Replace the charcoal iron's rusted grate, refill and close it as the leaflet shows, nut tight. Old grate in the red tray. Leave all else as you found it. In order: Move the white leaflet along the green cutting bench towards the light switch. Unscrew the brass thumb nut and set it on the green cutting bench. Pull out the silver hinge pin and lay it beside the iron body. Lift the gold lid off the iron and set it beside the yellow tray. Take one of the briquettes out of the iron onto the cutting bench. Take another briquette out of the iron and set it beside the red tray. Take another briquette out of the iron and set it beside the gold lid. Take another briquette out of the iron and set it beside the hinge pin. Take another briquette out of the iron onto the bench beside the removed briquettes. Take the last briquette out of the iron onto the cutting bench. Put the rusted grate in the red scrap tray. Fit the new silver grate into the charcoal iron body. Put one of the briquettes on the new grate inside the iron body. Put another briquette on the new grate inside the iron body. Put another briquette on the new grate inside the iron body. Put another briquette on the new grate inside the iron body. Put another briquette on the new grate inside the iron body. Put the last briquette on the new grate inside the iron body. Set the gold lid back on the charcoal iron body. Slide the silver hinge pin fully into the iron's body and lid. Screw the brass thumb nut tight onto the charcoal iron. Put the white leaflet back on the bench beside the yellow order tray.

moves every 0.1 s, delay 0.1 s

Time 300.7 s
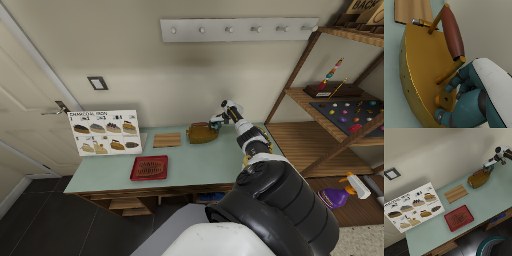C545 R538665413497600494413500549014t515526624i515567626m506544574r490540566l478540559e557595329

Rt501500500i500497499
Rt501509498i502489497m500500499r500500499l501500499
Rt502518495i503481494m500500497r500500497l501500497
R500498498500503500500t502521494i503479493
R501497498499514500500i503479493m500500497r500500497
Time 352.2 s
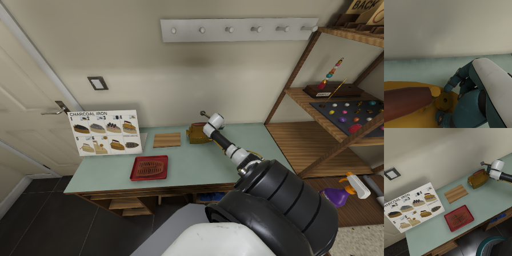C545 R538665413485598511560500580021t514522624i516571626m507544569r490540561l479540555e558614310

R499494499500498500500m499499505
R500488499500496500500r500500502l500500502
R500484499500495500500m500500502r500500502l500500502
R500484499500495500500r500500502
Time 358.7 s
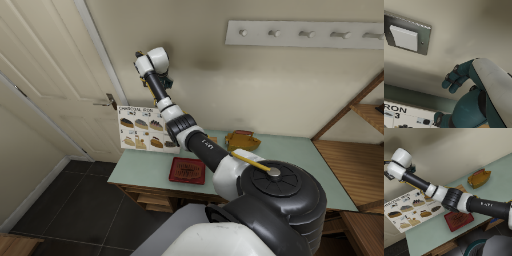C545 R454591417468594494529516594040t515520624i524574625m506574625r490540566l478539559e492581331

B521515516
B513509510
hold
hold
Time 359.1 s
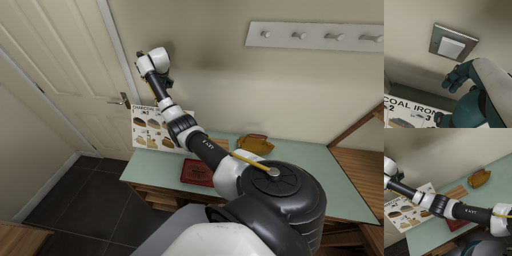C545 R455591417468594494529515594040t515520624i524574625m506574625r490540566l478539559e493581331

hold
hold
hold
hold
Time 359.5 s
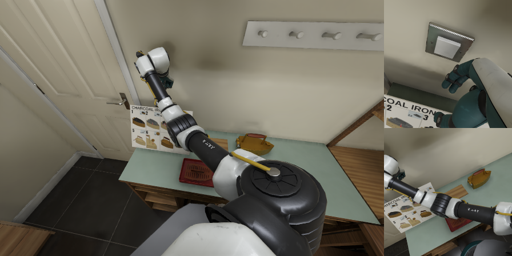C545 R454591417467594494529516594040t515520624i524574625m506574625r490540566l478539559e489581332

hold
hold
hold
hold
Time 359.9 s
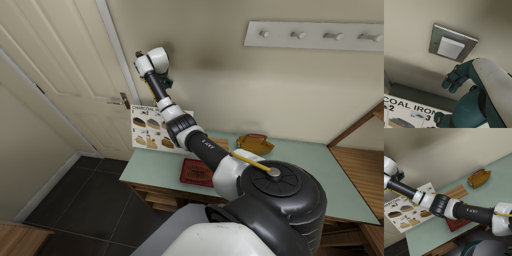C545 R454591417467594494529516594040t515520624i524574625m506574625r490540566l478539559e490581331

hold
R500510498
R499523497
R500540497
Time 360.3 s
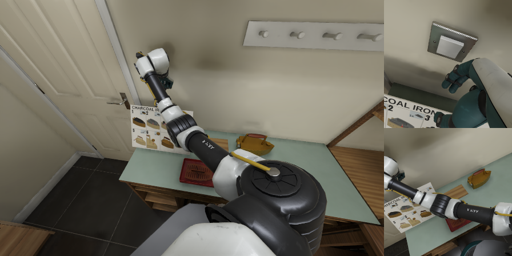C545 R454595417468594494529516594040t515520624i524574625m506574625r490540566l478539559e491583331

R500546497
R501544497
R500532497
R500516498
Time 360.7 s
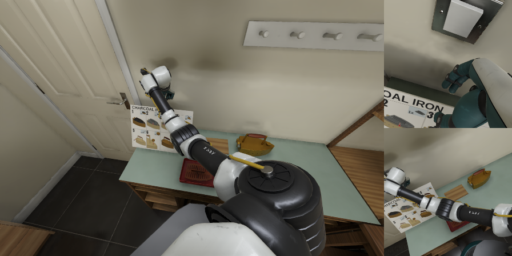C545 R454611417467594494529516594040t515520624i524574625m506574625r490540566l478539559e494592327

hold
hold
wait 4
R499497498
hold
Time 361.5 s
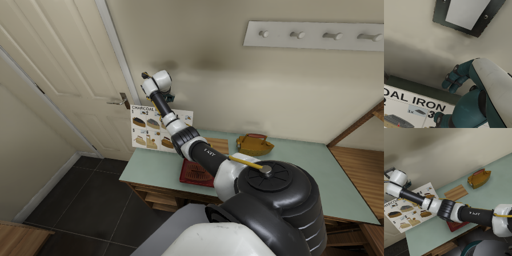C545 R454613417467594494529516594040t515520624i524574625m506574625r490540566l478539559e494592327

hold
hold
R497506498500500501500t500502500
R495513498t501506499i500497500m500498500r500500499
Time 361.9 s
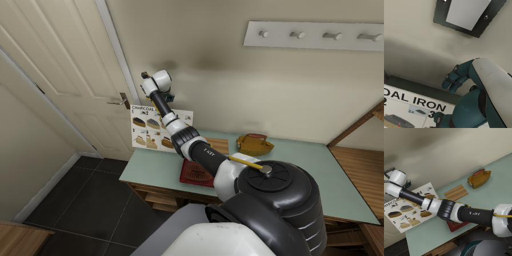C545 R453613417467594495529516594040t515520624i524574625m506574625r490540566l478539559e494592327

R493520497499499501500t500501500i500499500m500500501r500501500
R492519497t500504500i500498500m500498500r500500499
R493517497t500498500m500499500r500500501
R494513497
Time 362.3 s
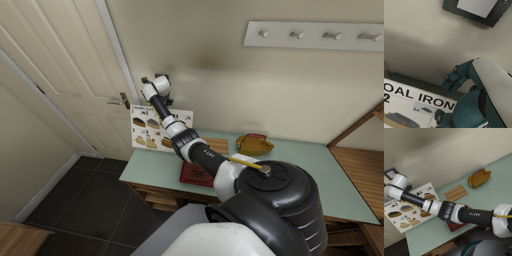C545 R451621416466594493528517595034t515523624i524572625m506573625r490540566l478539559e493594325

R497507498
hold
hold
hold
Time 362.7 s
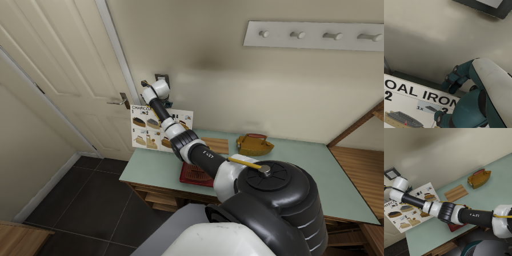C545 R450624416466594493528517595036t515521624i524572625m506572625r490540567l478539559e493595325

Rt500504500i500495500m500495500r500500499
hold
Rt500504500i500495500m500495500
R500498498t500503500i500495500m500495500
Rt500503500i500495500m500495500
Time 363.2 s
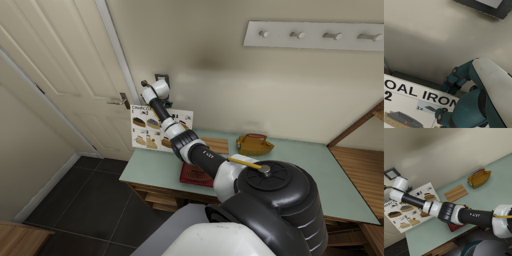C545 R450623416466594493528517595026t515526624i524566625m506566625r490540566l478539559e493595325

Rt500503500i500495500m500495500
Rt500504500i500495500m500495500
Rt500504500i500495500m500495500
Rt500504500i500495500m500495500
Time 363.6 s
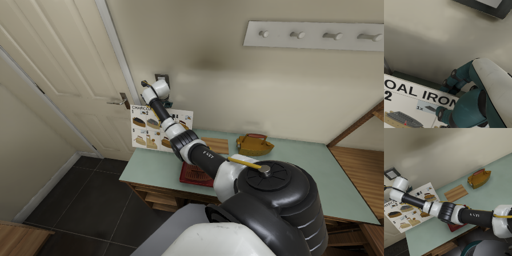C545 R450624416466594493528517595015t515530624i524559626m506560625r490540566l478539559e493595325

Rt500504500i500494500m500495500
Rt499504500i500494500m500495500
Rt499504500i500494500m500494500
Rt500504500i500499499
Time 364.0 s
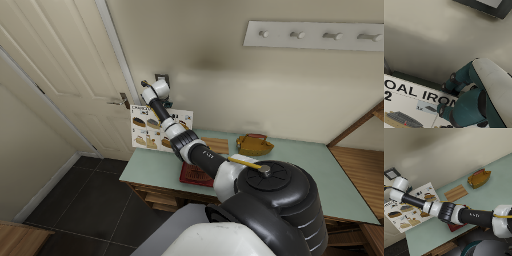C545 R450624416466594493528517595004t515535624i524553626m506554626r490540566l478539559e493595325

Rt500504500
Ri499496499m500498499
Rt501509497i498491498m499494497r500500498l501500499
Rt502516494i497488496m499490494r500500497l501500497
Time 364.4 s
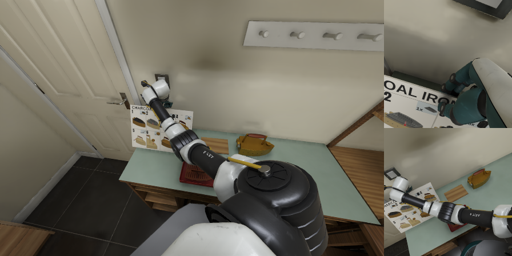C545 R450623416466594493528517595000t515537625i524552626m506552626r490540565l479539559e493595325

Rt502519492i497488495m499490494r500500497
Rt502520492i497488495m499490495r500500497l501500497
R500497497i497489496r500500497
R499494491501499500500r500500497l500500498
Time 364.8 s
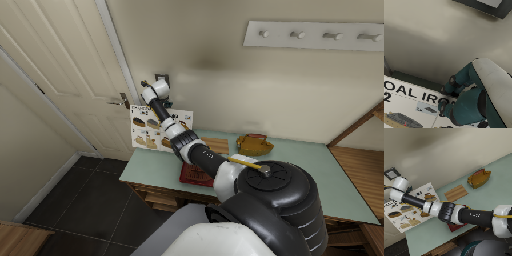C545 R450623416466594493528517594000t515537624i525550626m506550625r490540561l479539555e493595325

R497489484501498500500r500500497l500500498
R496485475501497500500
R495482468500496500500r500501497l500501498
R494482464500496500500
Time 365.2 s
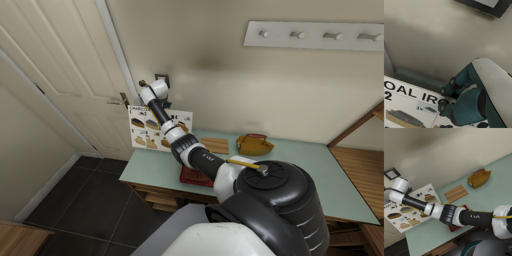C545 R449619408466594492525517595000t514536624i524549625m506549625r491540558l479540553e493600321

R495481465500496500500
R495478470500496500500t503521492r499501499l500501499
R497473478
R498474486500498500500
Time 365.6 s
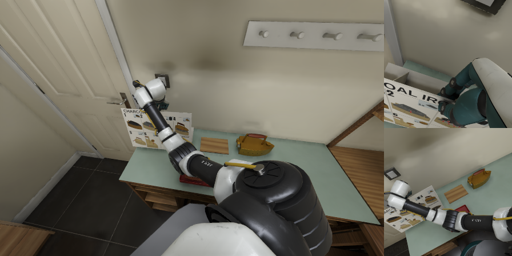C545 R447612397467594491520516597000t514536624i524548625m506550625r490541557l478541552e491603316

R499478493i497493497r500502499l500501499
R499486496
hold
R500496498
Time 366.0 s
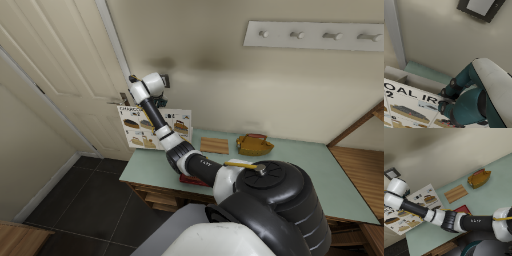C545 R447607395467594491520517597000t514536624i523548625m506550625r490543556l478542551e490602316

hold
hold
R500489498
R500481498
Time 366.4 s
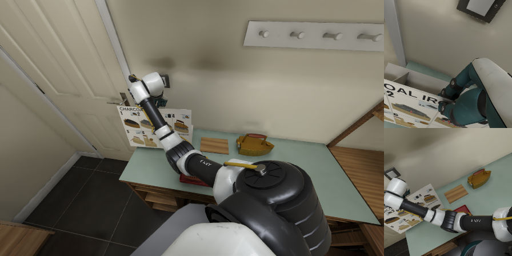C545 R447606395467594491520517597000t514536624i523548625m506550625r490543556l478542551e490601316

R500476499
R500480499
R500486499
hold
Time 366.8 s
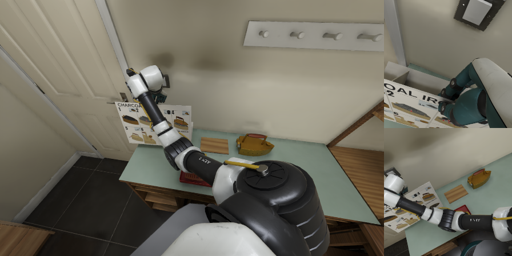C545 R447600396467594491520516597000t514536624i523548625m506550625r490543556l478542551e488598318

hold
hold
B497500497
B489499489
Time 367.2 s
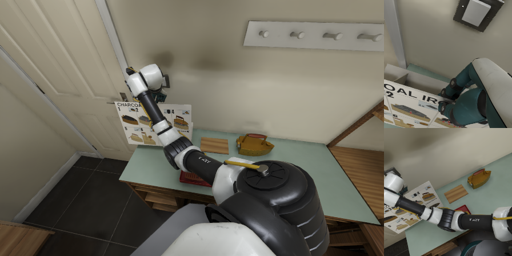C545 R447600396467594491520517597000t514536624i523548625m506550625r490543556l478542551e488598318

B477498476
Rt504522491i499494498 B464497462
B452496451
B443495442
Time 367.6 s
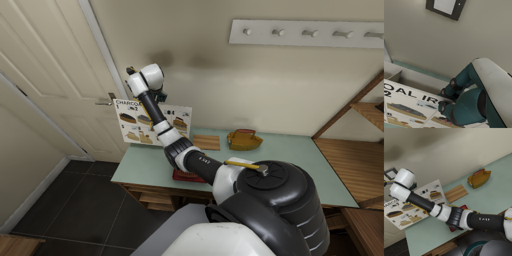C545 R448600394467594491520517597000t514536624i524548625m506550626r490543556l478542551e491598316

B437495436
B433496431
B433497430
B434497431
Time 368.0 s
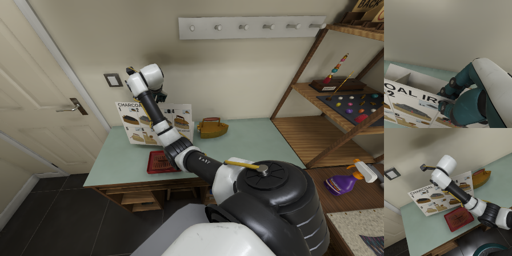C545 R446599395467594491520517597000t514537624i525548625m506550625r490543556l478542551e487598318

B437496434
B443496441
B452497450
R499499500500500499500 B462497461
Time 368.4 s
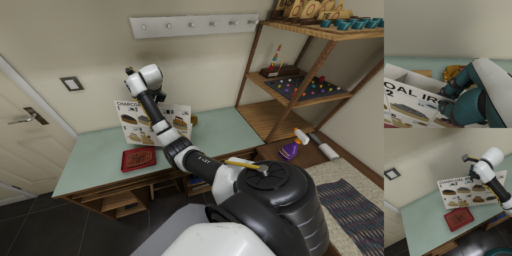C545 R446599396466594491520516597000t514537624i525549625m506550625r490543556l478542551e486598319

B475498473
B488499487
hold
Ri496492497
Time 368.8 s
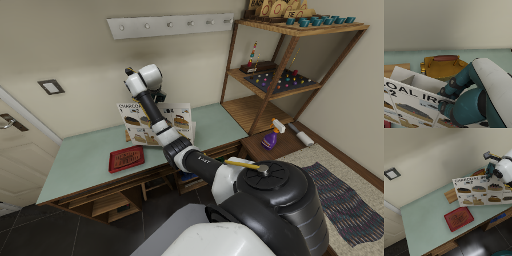C544 R446599396467594491520516597000t515537624i525549625m506550625r490543556l478542551e486597320

hold
hold
hold
hold
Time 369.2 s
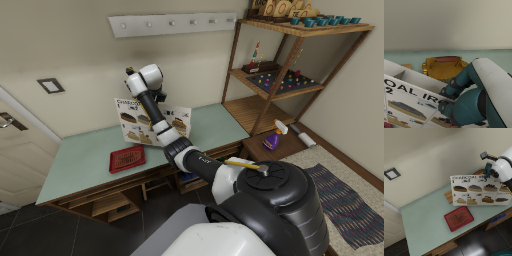C545 R447600395467594491520516597000t514537624i523549625m506550625r490543556l478542551e488598318

hold
hold
hold
hold
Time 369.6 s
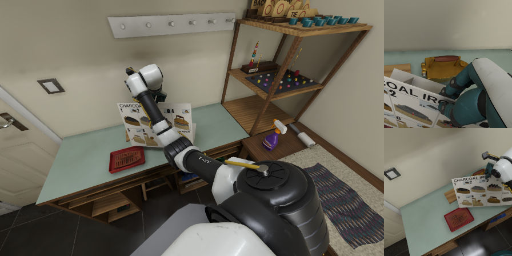C545 R447600396467594491520516597000t514537624i523549625m506550625r490543556l478542551e488598318

hold
R509498497500497500500
R519500497500494500500
R532503496500491500500
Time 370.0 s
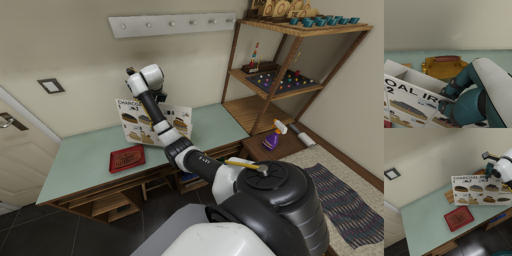C545 R450600395468594490516516597000t514537624i523549625m506550625r490543556l478542551e491599319

R540505496500488500500
R546505495500486500500
R549505495500485500500
R550506495500484500500
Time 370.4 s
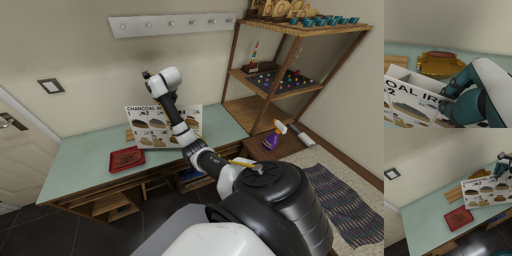C545 R466603394470594485500516599000t514537624i523549625m506550625r490543556l478542551e510606323

R549506495500484500500
R547505495500485500500t503522491i499493497
R542504495499487501500
R532502495499490501500
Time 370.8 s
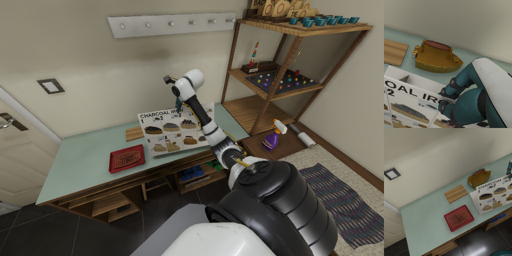C545 R484606392474594479480516597000t514537624i524549625m506550625r490543556l478542551e540605327

R521500496499493501500
R510499497500496500500
hold
hold
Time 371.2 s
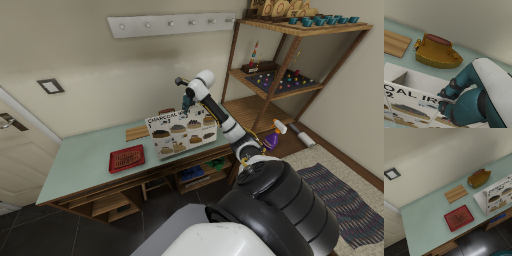C545 R489607391475594477474517595000t514536624i524548625m506550625r490543556l478542551e552601327

hold
hold
hold
hold
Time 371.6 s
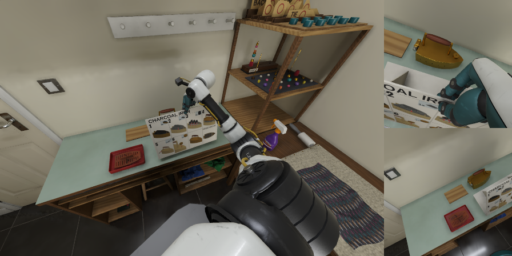C545 R489607392475594477474517595000t514536624i524548625m506550625r490543556l478542551e552601327

R500498499
hold
hold
R501506499500502500500
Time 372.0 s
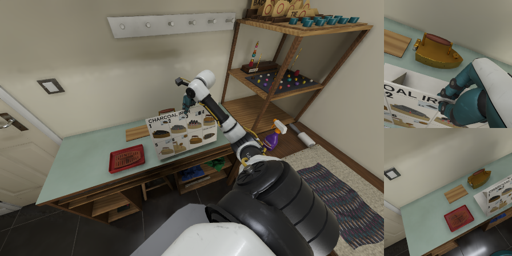C545 R489607392475594477474517595000t514536624i524548625m506550625r490543556l478542551e552601327

R502514500500503500500
R500521501500503500500t504523491i498496499
R497520504
R493515510500501500500
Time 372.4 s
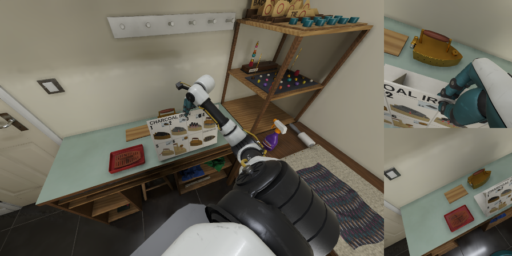C545 R489614393474594477477517596000t514537624i524548625m506550625r490543556l478542551e552604324

R491509517
R491504519i498494498
R492503516
R495501508
